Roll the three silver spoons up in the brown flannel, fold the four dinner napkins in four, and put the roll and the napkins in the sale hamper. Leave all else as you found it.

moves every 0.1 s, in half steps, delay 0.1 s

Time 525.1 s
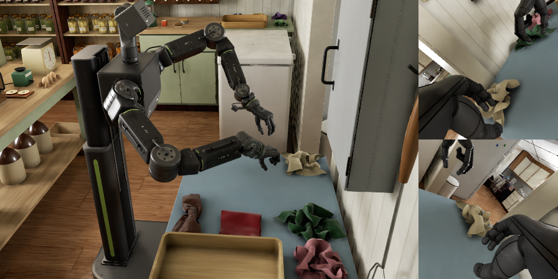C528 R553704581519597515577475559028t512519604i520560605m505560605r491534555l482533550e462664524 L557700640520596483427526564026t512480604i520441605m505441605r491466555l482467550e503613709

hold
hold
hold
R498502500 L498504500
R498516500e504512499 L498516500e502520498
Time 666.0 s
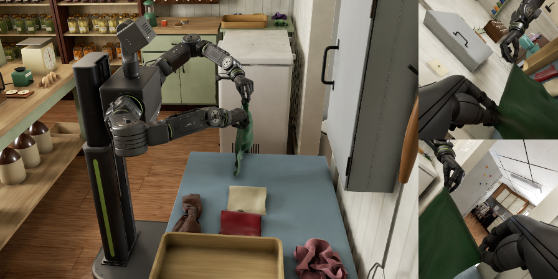C528 R529668587539586534565448556000t513538602i519546605m504544604r492536547l481535543e442634509 L536667648518586452470551581000t512465606i522457606m502461606r492464547l482465543e478633747

R559542492 L558544492e543536472
R552536493498498500500 L552538495502498500500e535528475
R542530495498498500500 L542532495e529526478
R528520496 L528520496e520522485
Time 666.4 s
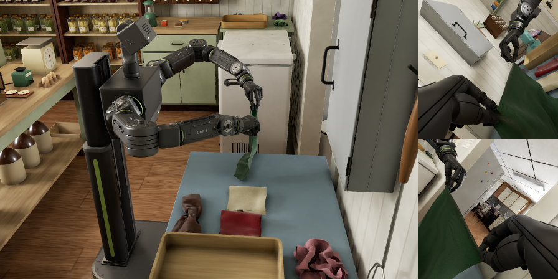C528 R538674586537586534565450557000t513538602i519546605m504544604r492536547l481535543e449636512 L545674647517587453470550581000t512465606i522457606m502461606r492464547l482465543e484638743

L514510498e511514492
hold
hold
hold
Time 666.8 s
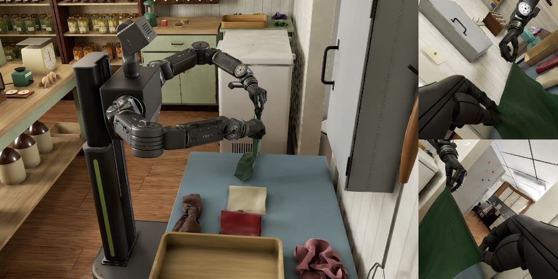C528 R542677585537587533565450557000t513538602i519546605m504544604r492536547l481535543e452637513 L549677646517587454470550581000t512465606i522457606m502461606r492464547l482465543e487641741

hold
hold
hold
hold
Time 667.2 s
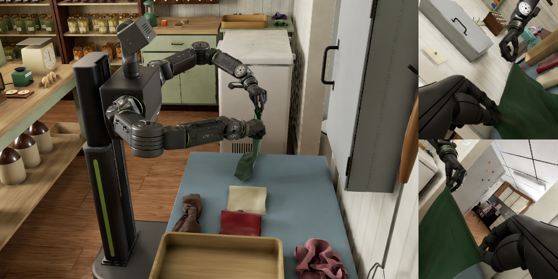C528 R542677585537587533565450557000t513538602i519546605m504544604r492536547l481535543e452637513 L549677646518587453469550581000t512465606i522457606m502461606r492464547l482465543e487641741

hold
hold
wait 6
R506506499 L508508501
R518516498 L518516500502502500500
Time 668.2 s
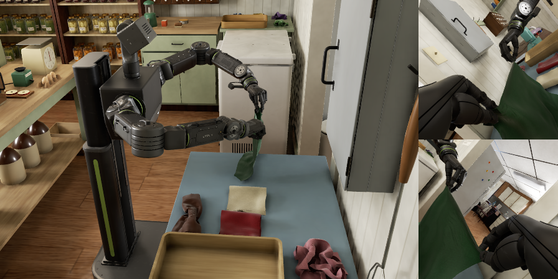C528 R542677585537587533565450557000t513538602i519546605m504544604r492536547l481535543e452637513 L549677646518587453469550581000t512465606i522457606m502461606r492464547l482465543e487641741

R532528498498498502500 L532528496
R542536497 L544538494502502502500e529540474
R550544495498498502500 L550544494502502502500
R554548495 L554550493502502502500
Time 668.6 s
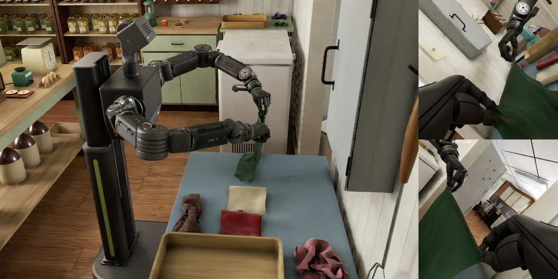C528 R546681585536587533565451558000t513538602i519546605m504544604r492536547l481535543e456640514 L554681646517587454470549582000t512465606i522457606m502461606r492464547l482465543e489644739

R556548493498500500500 L556550495
R556548493496498503500 L554550493502502500500e534552455
R554548493 L554550495504502499500e534550453
R552548493 L552550495
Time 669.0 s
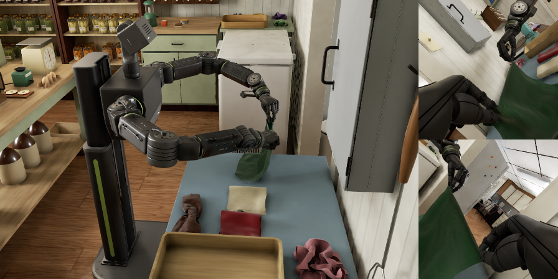C528 R555689584535588532565453560000t513538602i519546605m504544604r492536547l481535543e462648517 L562689644516588455470548583000t512465606i522457606m502461606r492464547l482465543e495651733

R552548495498500500500 L552550495
R552550493498500500500 L552550495502500502500e526552448
R552550493496500503500 L550550494504500501500
R550550494 L548550494504502501500
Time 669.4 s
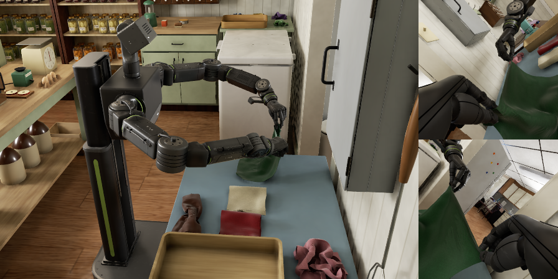C528 R563696583533589531565454561000t513538602i519546605m504544604r492536547l481535543e468655521 L571696644515589456471546584000t512465606i522457606m502461606r492464547l482465543e499658726

R546546494 L546548494
R542542495498498500500 L540542495
R534534496 L532534498502500500500
R526526497 L524526499
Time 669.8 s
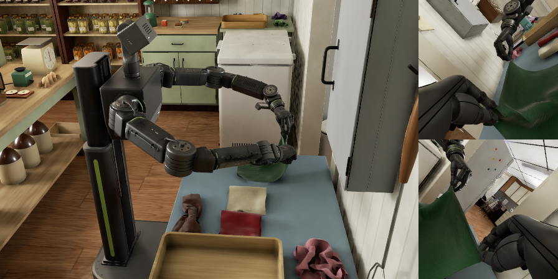C528 R571704582532590531565456562000t513538602i519546605m504544604r492536547l481535543e473662527 L578704643514589457471545585000t512465606i522457606m502461606r492464547l482465543e502664718

R514516498 L514516500
hold
hold
hold
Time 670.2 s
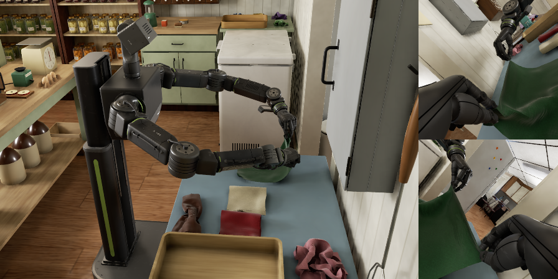C528 R573706582532590531565456562000t513538602i519546605m504544604r492536547l481535543e476666530 L581707642514590458471544585000t512465606i522457606m502461606r492464547l482465543e504666713

L498498500
hold
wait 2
R484496504500498500500 L489496506500502500500
R469494508500496500500 L479494509500504500500
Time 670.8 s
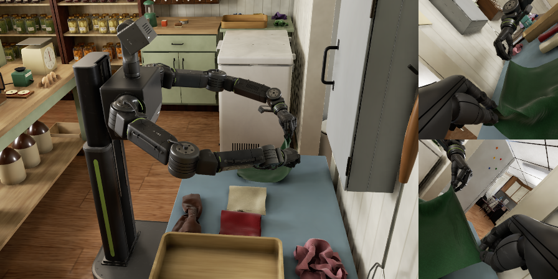C528 R573707582532590531565456562000t513538602i519546605m504544604r492536547l481535543e476666530 L581707642514590458471544585000t512465606i522457606m502461606r492464547l482465543e504666713

R449494515500492500500e479488475 L466492515500506498500
R436492518500488500500e470488468 L456492518498508498500
R428494521502486500500e470488468 L450492521498508498500
R426496522502484500500e466496468 L446494521498508498500
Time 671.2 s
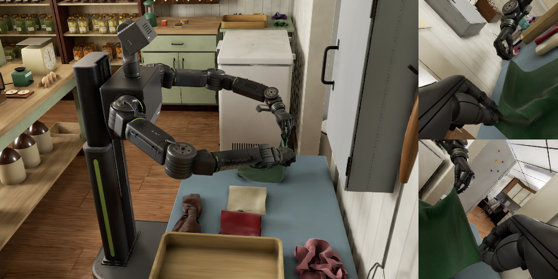C528 R568706584531590531563456564000t513538602i519546605m504544604r492536547l481535543e473664527 L577706644514590458473544586000t512465606i522457606m502461606r492464547l482465543e502666717

R430498521502484500500 L446496521498508500500
R434500521502484498500 L444500521498508500500
R438504520502484498500 L444504521498508500500
R442508520502484498500 L442510522498508500500
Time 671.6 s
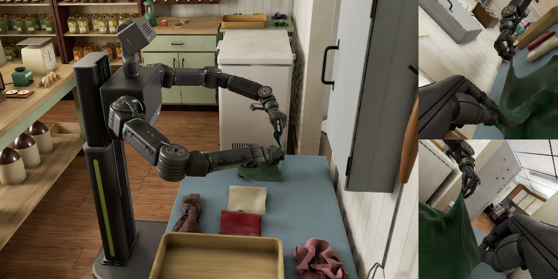C528 R558706587529589534557455568000t513538602i519546605m504544604r492536547l481535543e468663522 L569706647512589456477545586000t512465606i522457606m502461606r492464547l482465543e498666725

R444512517502482500500 L444512521498508500500
R446514517502482500500 L444514519498508500500
R446516517502482500500 L446516519498508500500
R447518515500484500500 L446518519
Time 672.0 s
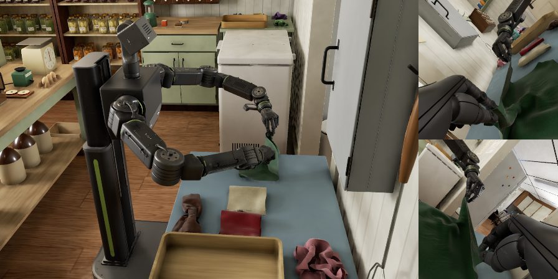C528 R549707590527589538551454572000t513538602i519547605m504544604r492536547l481535543e464666520 L561707650511589455480546586000t512465606i522457606m502461606r492464547l482465543e494667731

R447522515500484500500 L448522517498508500500
R449524515500484500500 L450524517e477508523
R453526512500484500500 L453526514500508500500e479504521
R457524512500484500500 L457524514500508500500
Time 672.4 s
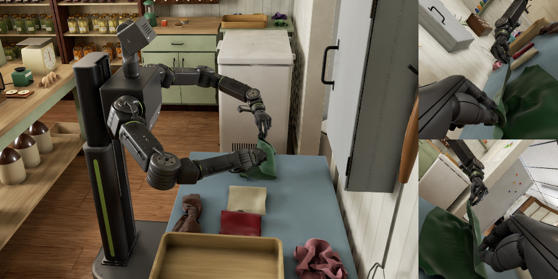C528 R542711592524589540545453576000t513538602i519547605m504544604r492536547l481535543e460669518 L554711652510588454483547587000t512465606i522457606m502461606r492464547l482465543e489669736

R463522509500484500500 L461524511
R467520506500486500500 L467522508500506502500
R471520506500488500500 L471518508500506500500
R474518503500490500500 L474516505500506500500
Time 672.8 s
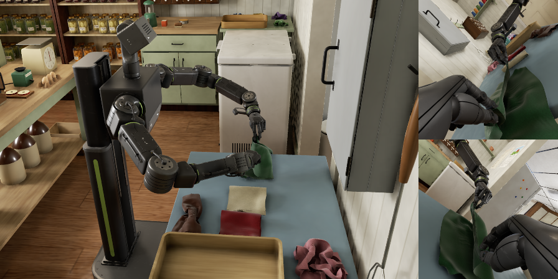C528 R536714594521588542539453580000t513538602i519547605m504544604r492536547l481535543e458671518 L548714654508588454486547587000t512465606i522457606m502461606r492464547l482465543e486670739

R478516503500490502500 L478514505500506500500
R482510502 L484510504
R490506501500494500500 L490506503
Rt500505498
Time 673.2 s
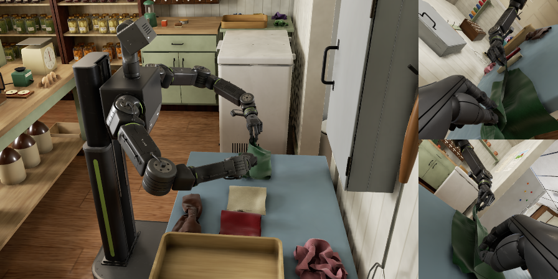C528 R533717595518589543535453581000t514538602i519547605m504544604r492536547l481535543e457673518 L545717655507588454488547588000t512465606i522457606m502461606r492464547l482465543e485671740

hold
R496500499
hold
hold
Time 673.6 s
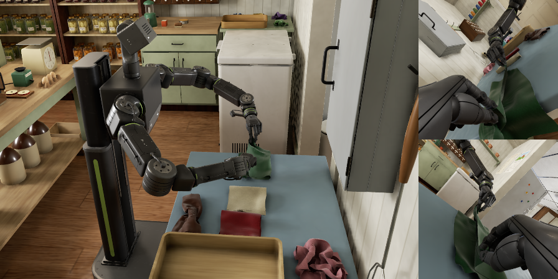C528 R532717595518588543534453582000t514538602i519547605m504544604r492536547l481535543e457674518 L544717655507588454489547588000t512465606i522457606m502461606r492464547l482465543e485671740

hold
hold
hold
hold
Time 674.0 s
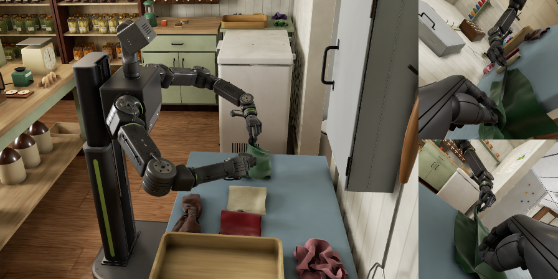C528 R532718595518588543534453582000t514538602i519547605m504544604r492536547l481535543e457674518 L544717655507588454489547588000t512465606i522457606m502461606r492464547l482465543e485671740

R503490496500504500500e506488499 L500490498
R511480492500508500500 L501480496498498500500
R517466490502512500500 L503468494498496500500
R520456485502516500500 L503458492498492500500
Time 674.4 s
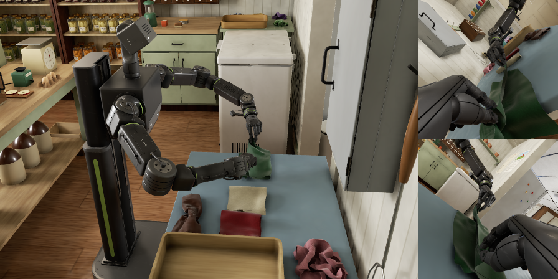C528 R533717595519588543535453581000t514538602i519547605m504544604r492536547l481535543e457672518 L544717654507588454488547588000t512464606i522457606m502461606r492464547l482465543e485670740

R522446483502518500500 L505446489498492500500
R522438483502520500500 L502440488498490500500
R518434484502520498500 L502436488498490500500
R512434484502520500500 L500434486496490501500e501468508
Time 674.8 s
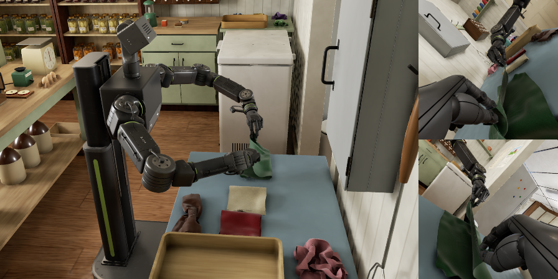C528 R536710592522588542542453578000t514538602i519547605m504544604r492536547l481535543e457668516 L545710653508588453485547587000t512464606i522457606m502461606r492464547l482465543e485668741

R504432483504520497500 L496430486496492501500e501464508
R498430484504520497500 L492430487496492499500
R490426485504518497500 L490426487496492499500
R486424486504518497500e475444481 L486424486496492499500
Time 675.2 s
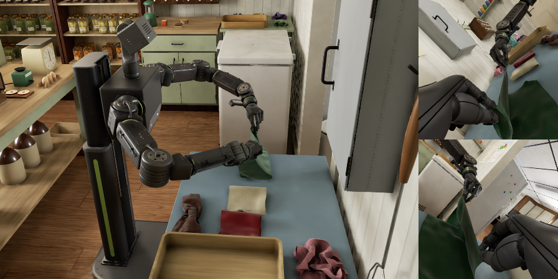C528 R538700590527587540549451572000t514538602i519547605m504544604r492536547l481535543e455662514 L545700651510587452480549585000t512464606i522457606m502461606r492464547l482465543e485662742

R482422484504518497500 L484420484496492499500
R480420484504516497500 L482420484496492499500
R478422485502516498500 L480420484496492499500
R478424487502514498500 L478424487496492501500e495454509
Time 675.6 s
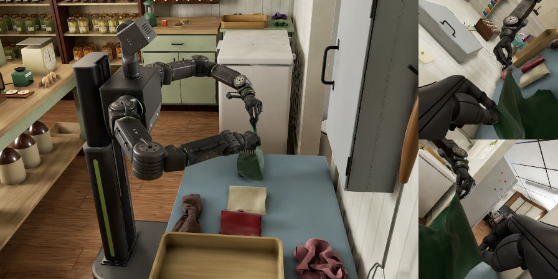C528 R536689588532586539555450566000t514538602i519547605m504544604r492536547l481535543e451653511 L544689648514586451477550583000t512464606i522457606m502461606r492464547l482465543e484657744

R476428487502514498500 L474426487498492500500e493456509
R474430487502514498500 L472428488498494500500e491456507
R470430488502514498500 L468430488498494500500e491462507
R464432491502512500500 L466430488498494498500e487464510
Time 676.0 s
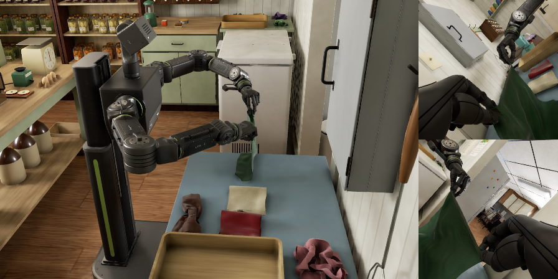C528 R533677585536586537560448561000t514538602i519547605m504544604r492536547l481535543e446647509 L540678646516586451473551582000t512464606i522457606m502461606r492464547l482465543e483650745

R462436491502512500500 L462434491498494498500e485464510
R461440493502510500500 L461438493e483464510
R463446493 L461446495498496500500
R463452495500506500500 L463452495
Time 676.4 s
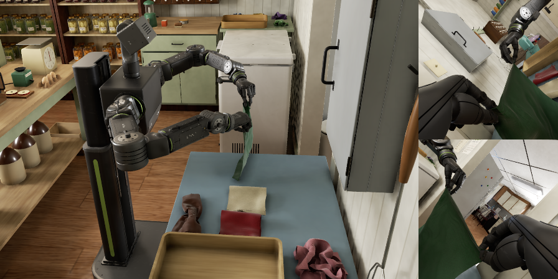C528 R528667584539585536563447557000t514538602i519547605m504544604r492536547l481535543e440644507 L536668645518585451471552580000t512464606i522457606m502461606r492464547l482465543e481645746

R465460496 L467460496
R468464500 L467466498
R470472500 L470470500
R472474502 L472474502
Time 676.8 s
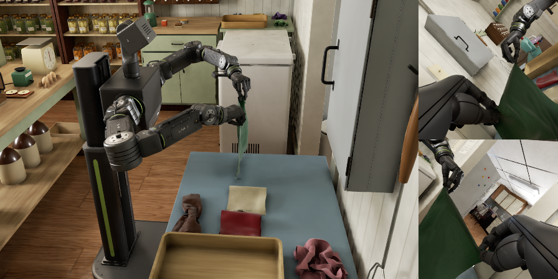C528 R523661583540585535565447555000t514538602i519547605m504544604r492536547l481535543e435643506 L531661644518585451470553580000t512464606i522457606m502461606r492464547l482465543e478641748

R476480501 L476480501
R482484500 L480484501
R488490502
L492494501
